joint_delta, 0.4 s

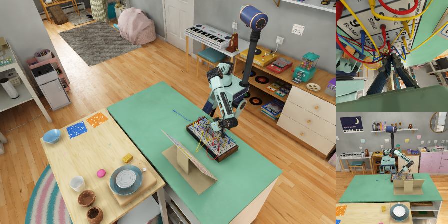R joints -24 63 40 74 -55 101 -15, 445 241 116, -2 -70 -71, 100 -3 0, 8. Torso joints 345. Base. Camera 1296 1012 1342, -40 -61 -68, -81 59 -6

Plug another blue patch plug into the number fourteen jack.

R520489489552496478514492 B500500500
